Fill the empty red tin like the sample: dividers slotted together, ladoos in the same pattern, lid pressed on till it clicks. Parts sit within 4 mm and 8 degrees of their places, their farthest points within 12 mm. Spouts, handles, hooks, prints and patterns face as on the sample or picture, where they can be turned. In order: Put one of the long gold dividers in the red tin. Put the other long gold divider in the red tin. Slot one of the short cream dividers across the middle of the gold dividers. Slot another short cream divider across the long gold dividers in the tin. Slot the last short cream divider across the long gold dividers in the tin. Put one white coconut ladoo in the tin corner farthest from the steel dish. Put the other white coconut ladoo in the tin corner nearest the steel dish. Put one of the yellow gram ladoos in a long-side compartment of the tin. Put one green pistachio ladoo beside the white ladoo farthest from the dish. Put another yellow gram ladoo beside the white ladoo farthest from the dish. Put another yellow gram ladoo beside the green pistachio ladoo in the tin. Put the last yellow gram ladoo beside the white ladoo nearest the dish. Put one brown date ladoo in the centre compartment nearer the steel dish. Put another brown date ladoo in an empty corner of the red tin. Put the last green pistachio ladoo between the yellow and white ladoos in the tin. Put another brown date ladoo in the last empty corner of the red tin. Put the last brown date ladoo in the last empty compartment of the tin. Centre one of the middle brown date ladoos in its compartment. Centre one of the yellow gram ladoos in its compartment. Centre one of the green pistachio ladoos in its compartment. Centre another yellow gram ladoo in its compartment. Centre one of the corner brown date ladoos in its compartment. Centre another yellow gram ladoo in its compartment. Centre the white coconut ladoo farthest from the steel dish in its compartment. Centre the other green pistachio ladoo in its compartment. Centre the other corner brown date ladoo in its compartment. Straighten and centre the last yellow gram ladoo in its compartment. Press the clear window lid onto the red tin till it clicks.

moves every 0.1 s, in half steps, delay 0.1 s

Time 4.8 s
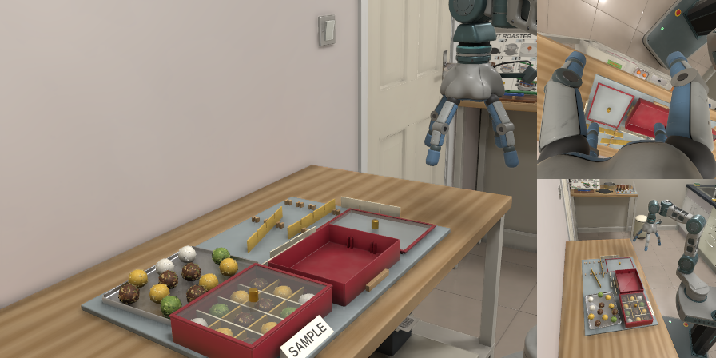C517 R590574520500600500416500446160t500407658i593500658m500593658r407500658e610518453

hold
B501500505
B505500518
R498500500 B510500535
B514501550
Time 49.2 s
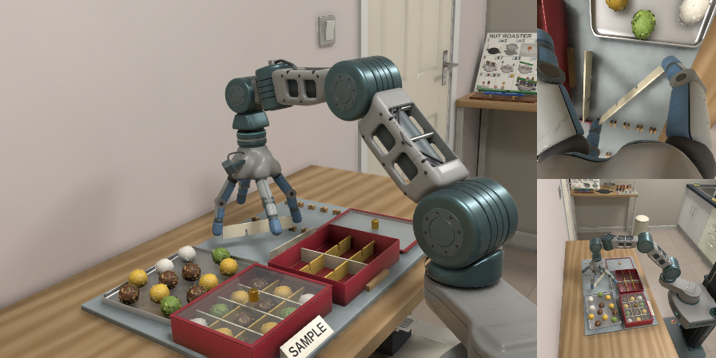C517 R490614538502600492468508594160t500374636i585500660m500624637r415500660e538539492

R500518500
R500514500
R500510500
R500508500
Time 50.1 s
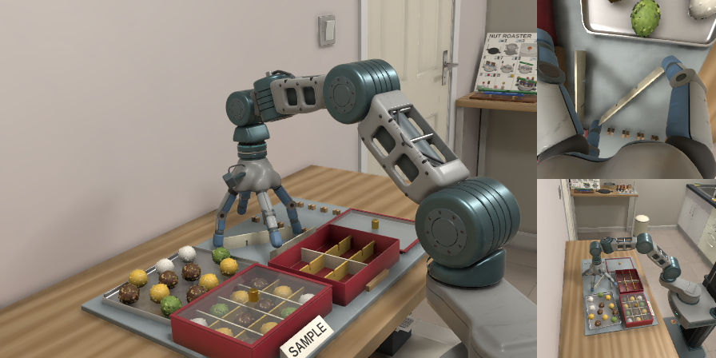C517 R490619538502600492467508594160t500374636i585500660m500624637r415500660e537540492

Ri514500494r486500494
Ri514500494r486500494
Ri511500495r489500494
Ri508500496r491500495
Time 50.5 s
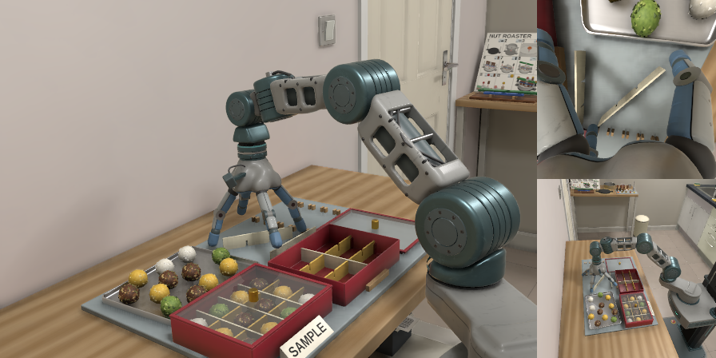C517 R490620538502600492467508594160t500374636i598500655m500624637r402500655e537540492

Ri505500497
hold
hold
R500484500
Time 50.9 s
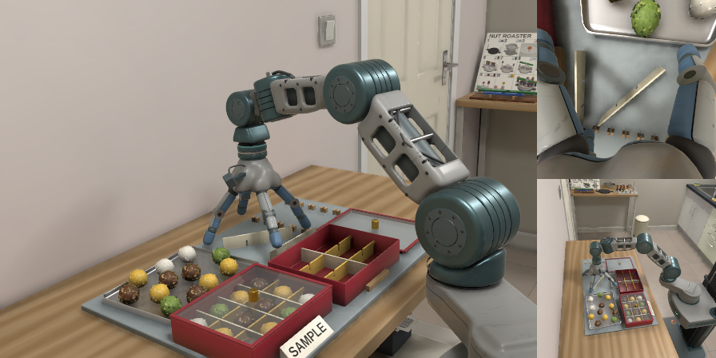C517 R490620538502600492467508594160t500374636i606500651m500624637r394500651e537540492

R500468500
R500458500
R500456500
R500460500
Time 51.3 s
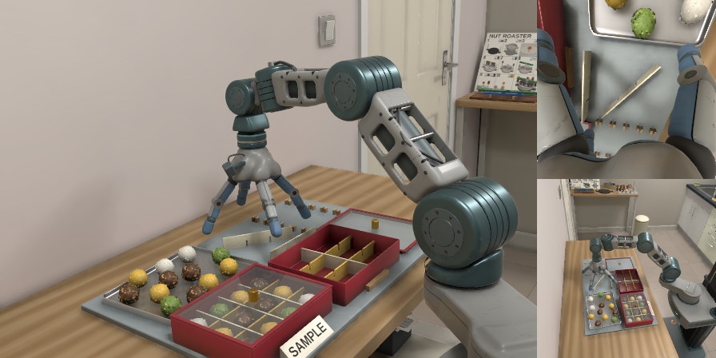C517 R490613538501600492467508594160t500374636i606500651m500624637r393500651e538539492

R500468500
R500482500
hold
hold
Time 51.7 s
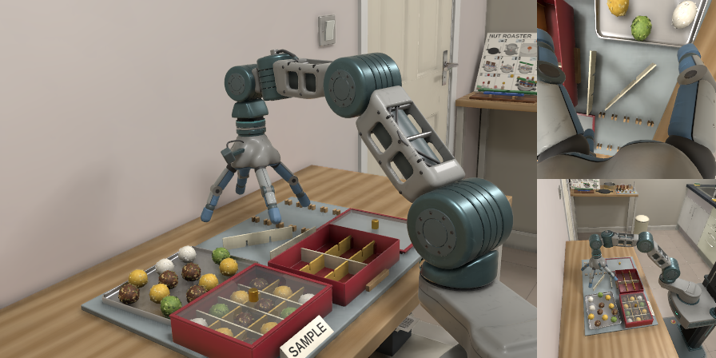C517 R490607538502600492467508594160t500374636i606500651m500624637r393500651e537538491

hold
R500498498502518500500t500522516i481500507m500472518r519500507
R500498498504538499500t500544522i475500507m500457520r525500507
R500500498506552499500i478500505r522500505
R500500500506560499500t500525506i485500501m500475506r515500501
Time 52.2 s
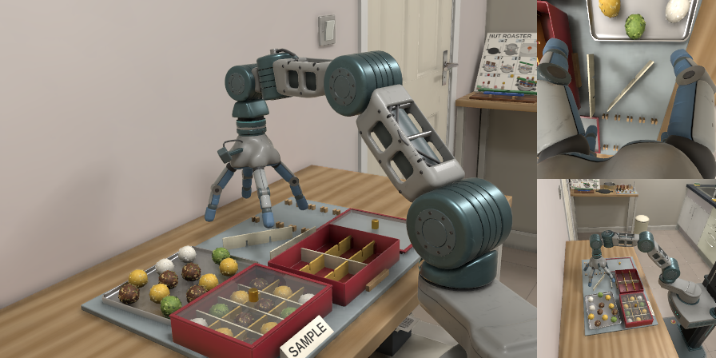C517 R490607538501600493481507598160t500396651i592500656m500603651r407500656e538536490

R500500498506564499500t500514501i488500500m500484502r513500500
R500500500508564498500t500512500i488500500m500486501r512500500e503490485
R500500500506552499500t500512500i488500500m500487500r513500500
R500500500504540499500t500512500i488500500m500489500r513500500
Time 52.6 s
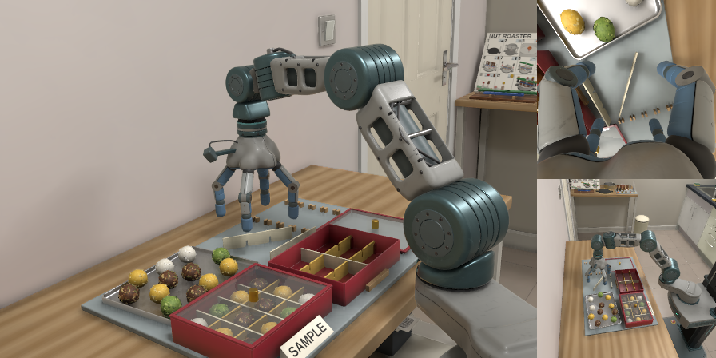C517 R490607538500600498526502596131t500425658i574500658m500575658r426500657e538534486

R500500500502522500500t500512500i488500500m500489500r512500500
Rt500512500i488500500m500488500r512500500
Rt500512500i488500500m500488500r512500500
Rt500512500i488500500m500488500r512500500
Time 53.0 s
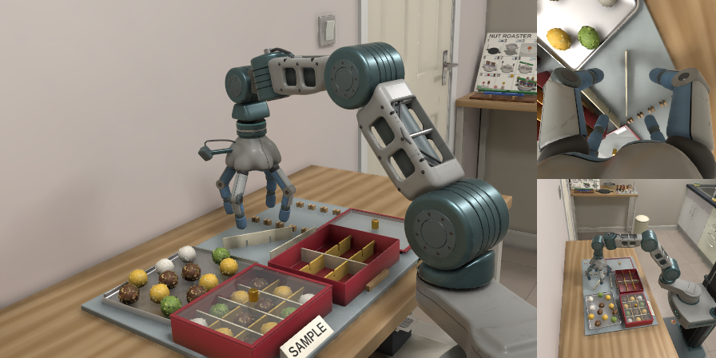C517 R490607538500600500544500590101t500441658i560500658m500561658r440500657e538533485

Rt500512500i488500500m500488500r512500500
Rt500512500i488500500m500488500r512500500
Rt500512500i488500500m500488500r512500500
Rt500512500i487500500m500487500r512500500
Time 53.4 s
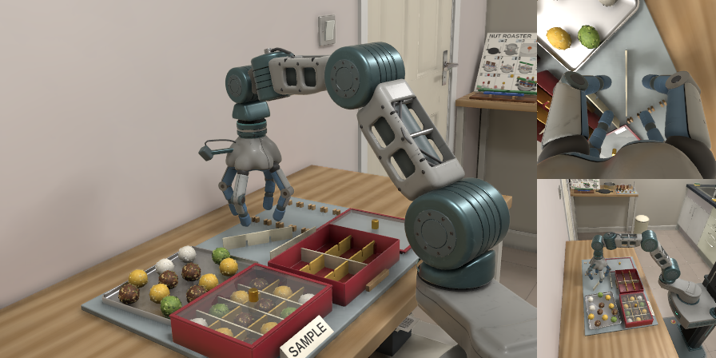C517 R490607538500600500544500590072t500456658i546500658m500547658r455500658e538533485

Rt500512500i487500500m500487500r512500500
Rt500512500i487500500m500487500r512500500
Rt500513500i487500500m500487500r512500500
Rt500506500i489500500m500488500r512500500
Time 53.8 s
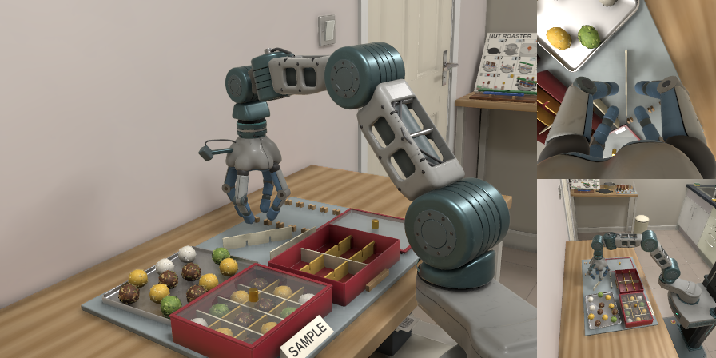C517 R490607538500600500544500590041t500471658i530500658m500532658r469500658e538533485

Rt500505500i494500500m500494500r505500500
R500508500t500502499i498500499m500498499
R500520498t500506498i493500497m500494497r506500497
R500530498t500501500i499500500m500499500r501500500
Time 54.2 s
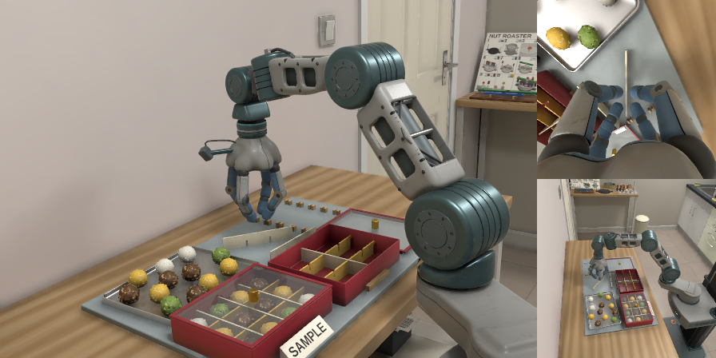C517 R490608538500600500544500590023t500479658i521500658m500522658r478500658e537533485

R500534500t500503499i494500498m500494498r506500498
R500532500t500505498i491500496m500490496r509500496
R500526500t500499501i502500501m500501501r499500501
R500522500m500504502
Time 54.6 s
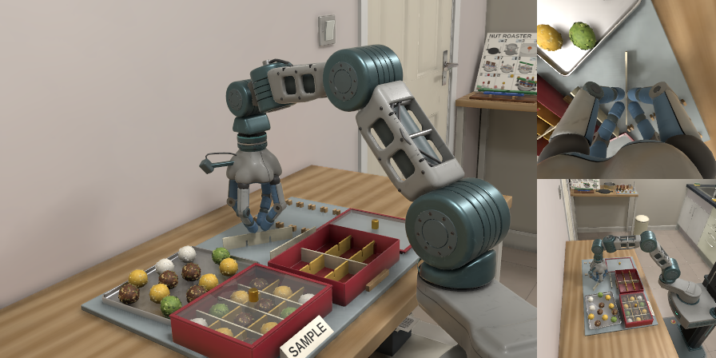C517 R490615538500600499544500590013t500484656i515500655m500516655r484500655e537534486

R502522500r495500503
R500518500
Rt500499500
hold
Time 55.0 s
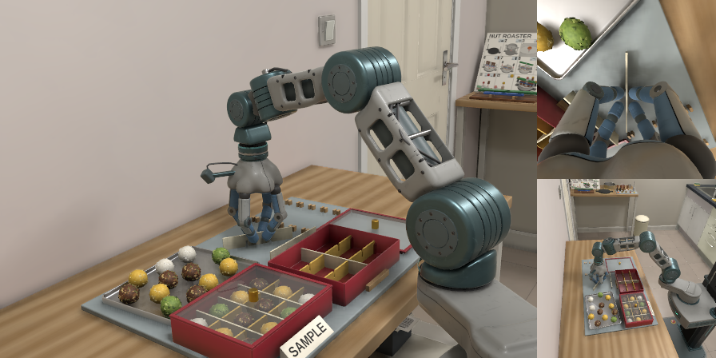C517 R490619538500600500544500590019t500481658i519500657m500519657r481500657e536535487

hold
hold
Rt500505500i495500500m500496500r505500500
hold
Rt500506500i495500500m500495500r505500500
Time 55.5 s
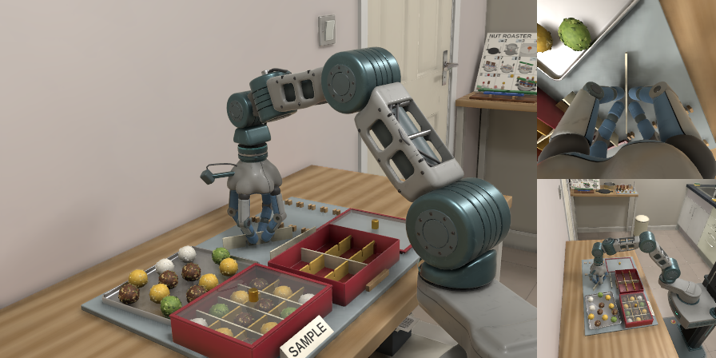C517 R490619538500600500544500590016t500483658i517500658m500518657r483500658e536535487

Rt500506500i495500500m500495500r506500500
Rt500506500i495500500m500495500r506500500
Rt500502499i498500499m500499499r502500499
Rt500505496i492500495m500492495r508500495
